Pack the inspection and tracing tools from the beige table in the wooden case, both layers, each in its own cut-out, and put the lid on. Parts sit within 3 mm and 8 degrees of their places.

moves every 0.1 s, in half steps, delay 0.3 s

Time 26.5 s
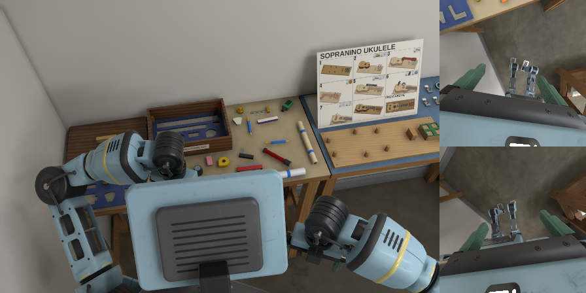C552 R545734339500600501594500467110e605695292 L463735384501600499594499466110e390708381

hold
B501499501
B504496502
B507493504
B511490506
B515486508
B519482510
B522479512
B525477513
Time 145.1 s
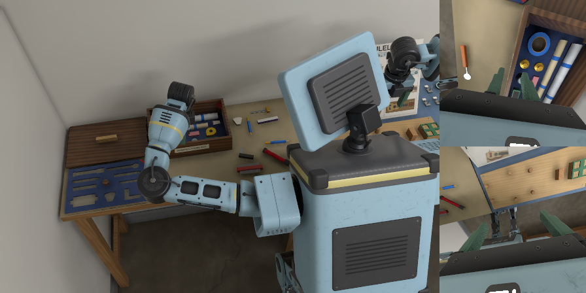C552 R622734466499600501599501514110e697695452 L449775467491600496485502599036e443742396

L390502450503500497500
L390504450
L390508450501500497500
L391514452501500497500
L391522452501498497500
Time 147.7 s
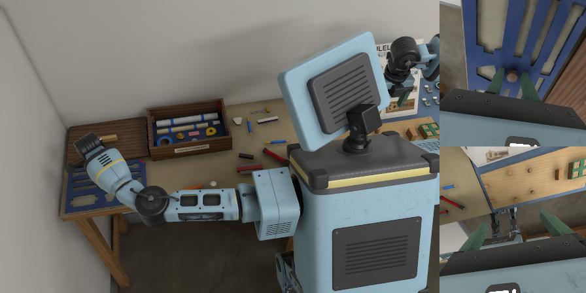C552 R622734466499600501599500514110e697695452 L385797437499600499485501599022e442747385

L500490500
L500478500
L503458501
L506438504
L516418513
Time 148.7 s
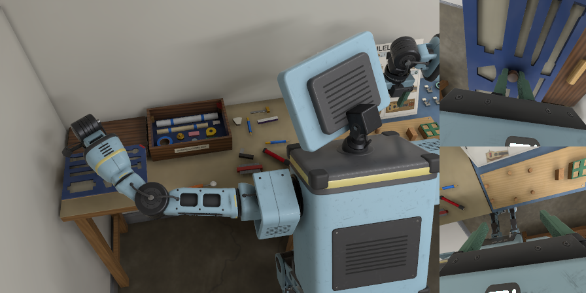C552 R622734466500600501599500514110e697695452 L391773442499600499485501599021e442744390

Re498500501 L568480554e503486512
L577490561e502484516
L584500567
L587510568
L584516567
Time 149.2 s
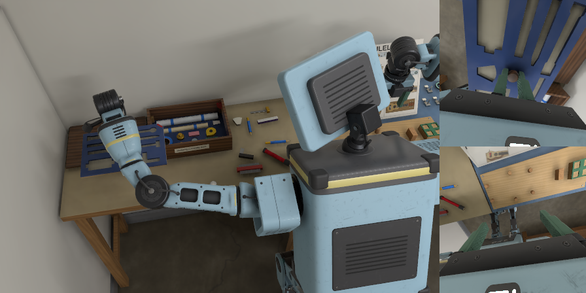C552 R622734466500600501599500514110e697695452 L410764457499600499485501599021e443741395

L584518567
L583520565
L584522567
L582520566
L583520563
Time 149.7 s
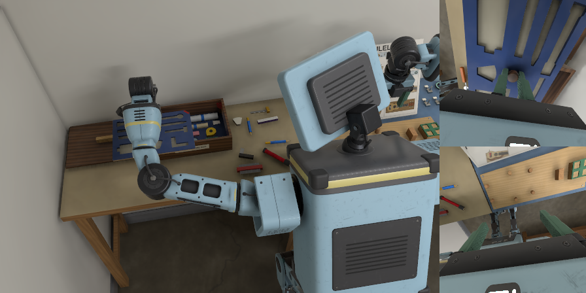C552 R622734466500600501599500514110e697695452 L433769476499600499485501599021e444740404

L574518558e516492550
L561514546e515490541
L545510535
L529510523
L516508513
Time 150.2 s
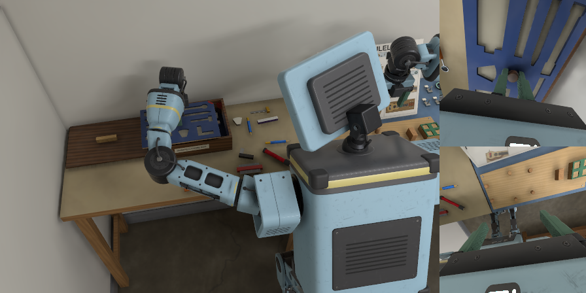C552 R622734466500600501599500514110e697695452 L454774492499600499485501599021e448738418

L507504506
L503504501
hold
L500500500
hold
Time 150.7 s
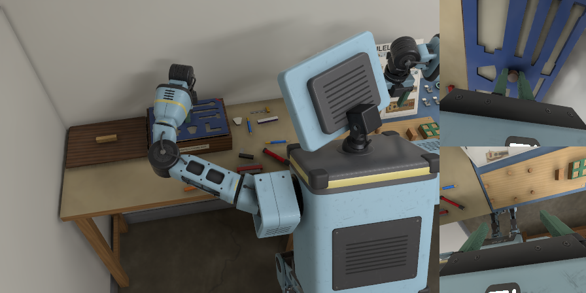C552 R622734466500600501599500514110e697695452 L459776496500600500485500599021e449738421

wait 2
L500500500
L500502500
L500508500
L500514500
L499518498
L499522498
L500522500
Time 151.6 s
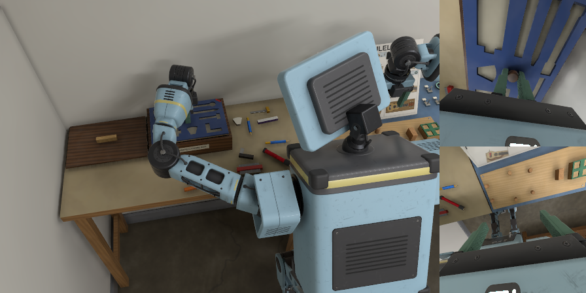C552 R622734466499600501599500514110e697695452 L459778496500600500485500599021e449739421

L501522502
L500522500
L500518500
L500512500
L500508500
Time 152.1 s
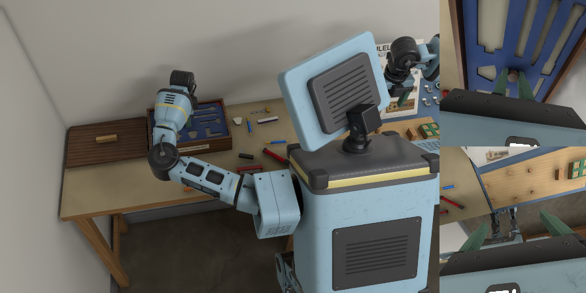C552 R622734466499600501599500514110e697695452 L459784496500600499485500599021e448741420

L500506500
L500504500500500500510
L500502500500500500509
hold
hold
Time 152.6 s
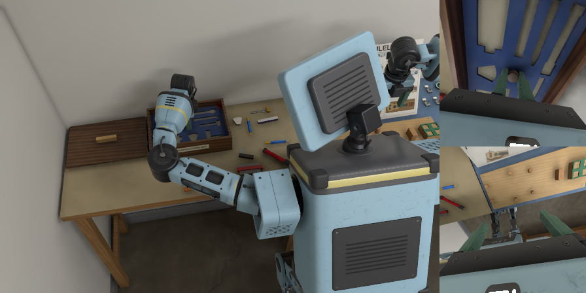C552 R622734466499600501599500514110e697695452 L459787496500600500485500599021e448742420

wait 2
L500490500
L503476501500502500500
L516458502500512500500
L531448502500524500500
L554450505500542500500
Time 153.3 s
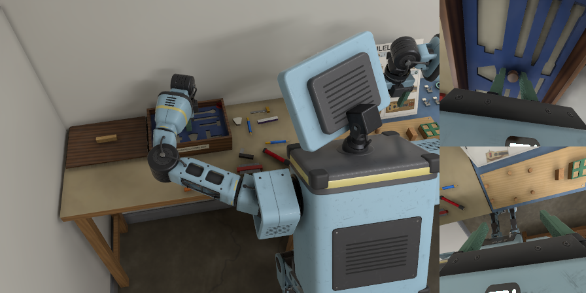C552 R622734466500600501599500514110e697695452 L459786496500600500485500599030e448741421

L573464509500556500500e515476526
L583478511500564500500e518482532
L585490512500566500496e519492535
L584500510500566500500e520498537
L584504510500566500500e522498536
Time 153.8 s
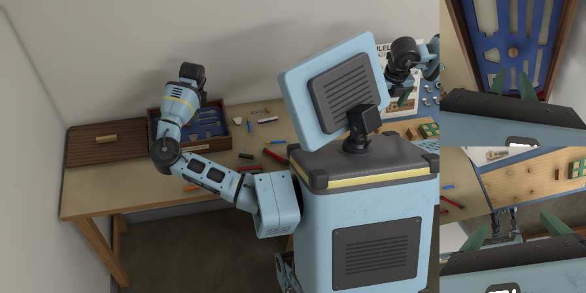C552 R622734466500600501599500514110e697695452 L472774498500600500522500598030e452737427

L585510512500566500500e524498538
L585514512500564500500e528498540
L584516510500564500500
L583526511500564500500
L576538511500560500500
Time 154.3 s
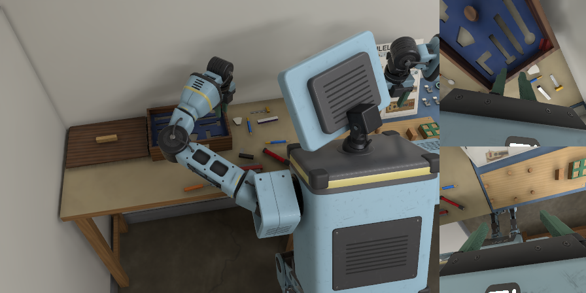C552 R622734466500600500599500514110e697695452 L496775501499600500576500565026e458736437

L567546509500552500500
L546550507500536500500
L526548504499520498500
L512536502499510498500
L502522499
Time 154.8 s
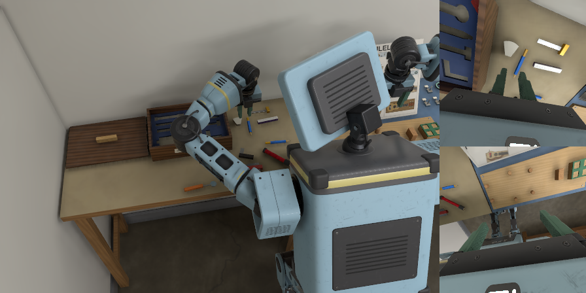C552 R622734466500600501599500514110e697695452 L517785504499600501599501515026e466740448

L500512500
hold
hold
hold
hold
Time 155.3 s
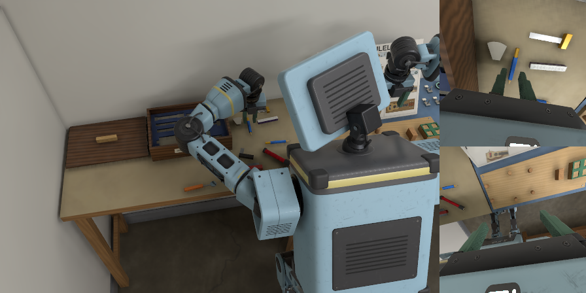C552 R622734466499600501599500514110e697695452 L519792504500600500600500509026e466743448

L499514498
L499528498
L500532500
L501528502
L502518499
L500510500500498500482e500496500
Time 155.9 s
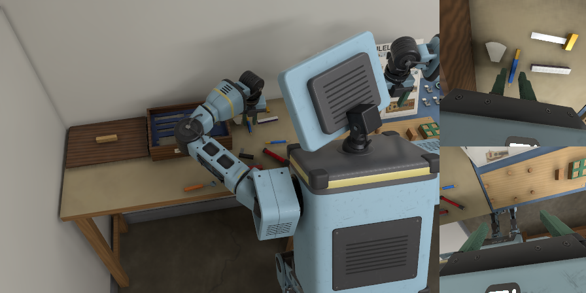C552 R622734466499600501599500514110e697695452 L519797504500600500600500509026e466745448

hold
hold
hold
L500498500
L500488500
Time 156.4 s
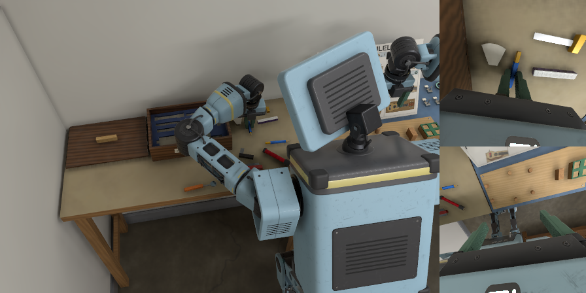C552 R622734466499600501599500514110e697695452 L519799504500600500600500510011e466745448

L500474500
L496448500500494500500
L487426499500486500500
L468416500500466500500
L451422503500448500500
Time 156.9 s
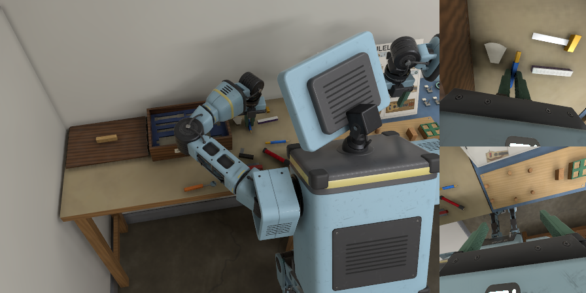C552 R622734466499600501599500514110e697695452 L519793504500600500599500512011e466743448

L440442506500436500500
L433466506500430500500
L431484505500426500500e480486474
L431496505500426500500
L433502506500426500500
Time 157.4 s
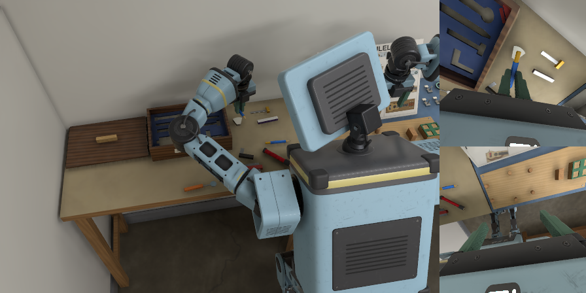C552 R622734466499600501599500514110e697695452 L505775505500600500582500558011e462736443

L433510506498426501500
L431514507500426500500
L433520506501430502500
L443526504501440502500
L458532504500452500500
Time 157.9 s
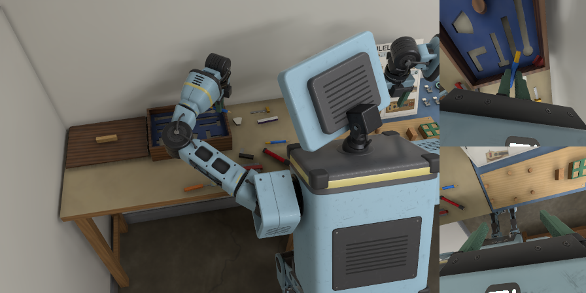C552 R622734466499600501599500514110e697695452 L486776507500600500523500597011e457736437

L473532503500470500500
L487528501500486500500
L496518502
L500512500
L500506500
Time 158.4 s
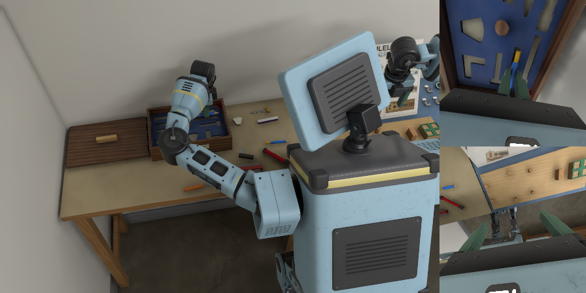C552 R622734466499600501599500514110e697695452 L476784507500600499485500599011e455740434

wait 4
L500500500
L500502500
L500504500
L500506500
L500506500
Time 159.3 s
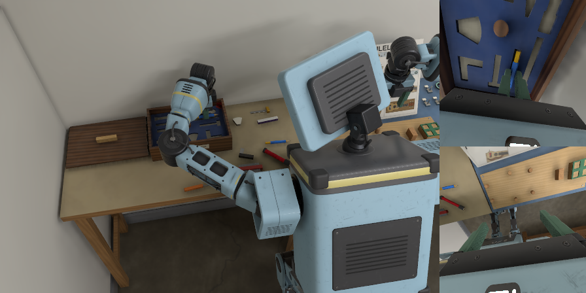C552 R622734466499600501599500514110e697695452 L475786507500600499485500599011e455741434

L500504500
L500504500
hold
hold
hold
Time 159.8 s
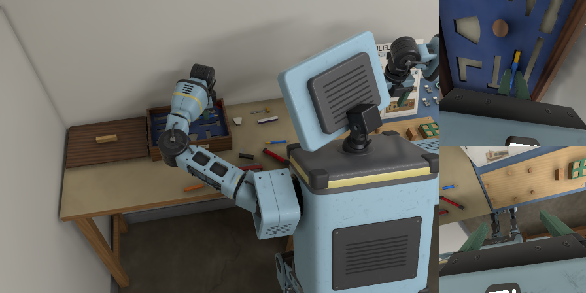C552 R622734466499600501599500514110e697695452 L475787507500600500485500599011e455741434

L500500500500500500504
hold
hold
hold
hold
hold
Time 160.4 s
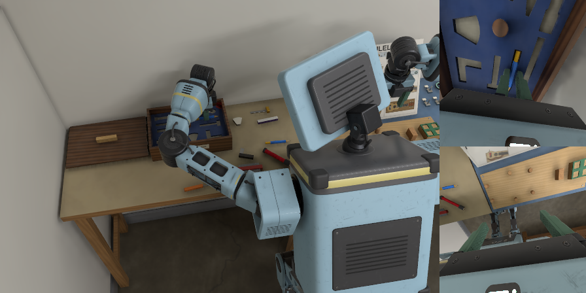C552 R622734466499600501599500514110e697695452 L475787507500600500485500599015e455741434

L499490498
L500480494500500500511
L497466473
Re499500498 L495458448500498500500e478482457
L493462416500496500500e466484430
L489474392500496500500
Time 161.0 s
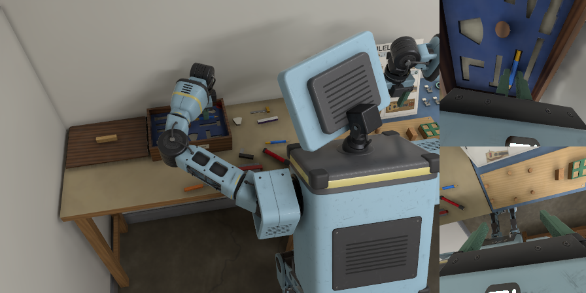C552 R622734466499600501599500514110e697695452 L475783505499600499485500599026e454740432

L489484379500496500500
L490490376500496500500
L489498375498496501500
L489504375497496499500
L488510377497496499500
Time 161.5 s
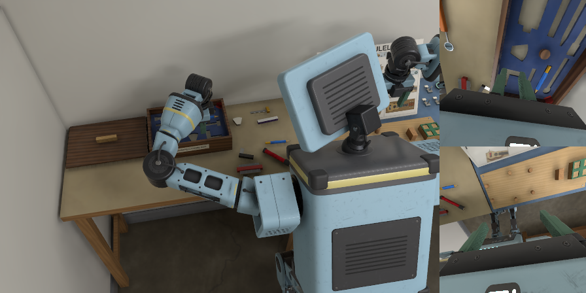C552 R622734466499600501599500514110e697695452 L473776476499600501481499598026e444741407

L489518379497496499500
L491532389
L492546404500498500500
L495550435
L497544467497498499500
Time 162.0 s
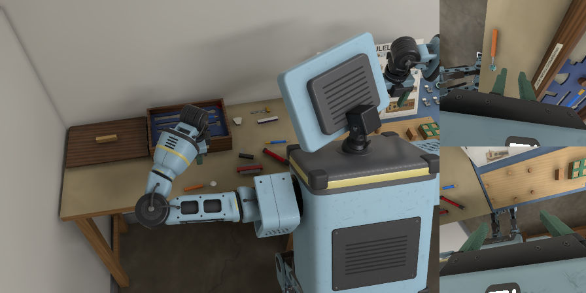C552 R622734466499600501599501514110e697695452 L470780444499600500478500598026e443749375

L499534487
L500522496
L499510498
L500504500
hold
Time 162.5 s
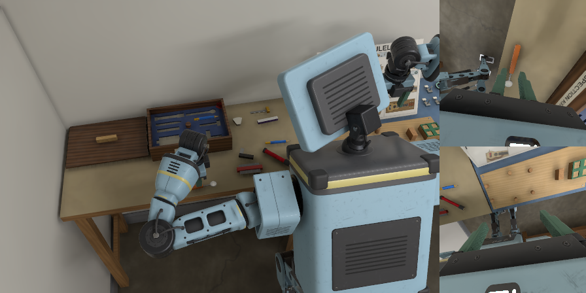C552 R622734466499600501599500514110e697695452 L469791434500600500477500597026e447751362

hold
hold
L500514500
L500528500
Re500498500 L500530500e502508495
L500524500
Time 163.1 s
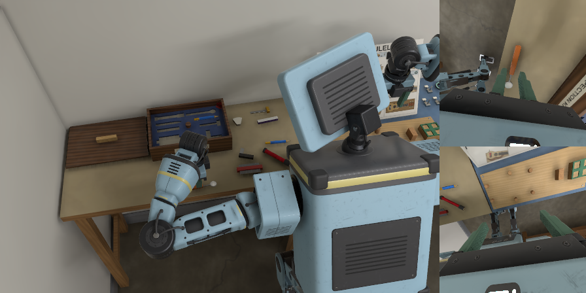C552 R622734466499600501599500514110e697695452 L469791434500600500477500597026e447751361

L498516501
L500510500500500500483
L500504500
hold
hold
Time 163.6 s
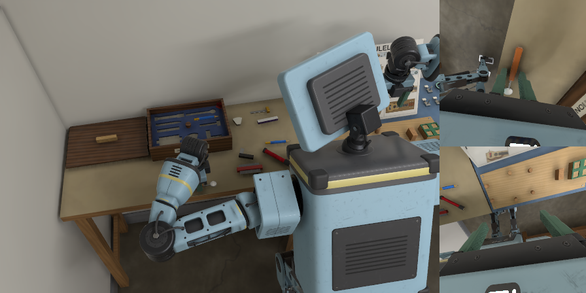C552 R622734466499600501599500514110e697695452 L469798434500600500477500597026e448752360

L500498500
L500490500500500500497
L500476504
L500450515
L500430532
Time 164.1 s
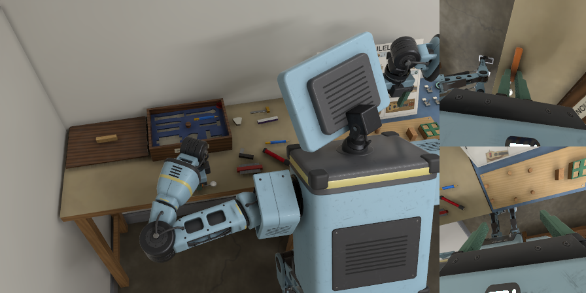C552 R622734466499600501599500514110e697695452 L469797434500600500477500597011e448752360

L498426564500502500500
L498432594500504500500
L500444615500504500500
L502460625500504500500e499464626
L500474630500504500500e510460624
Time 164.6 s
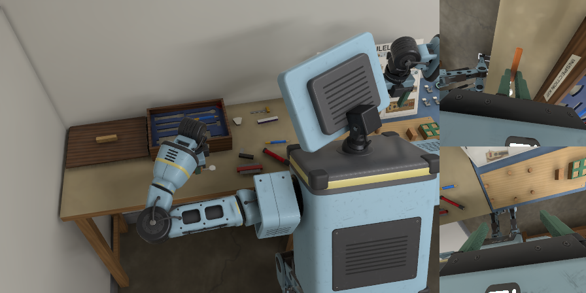C552 R622734466500600501599500514110e697695452 L469780447500600500478500598011e443747378

L499482633501504502500e518468620
L500492630501504502500e527480617
L501498632501504502500e537480615
L498508631503504501500e544482605
L499518626503504501500
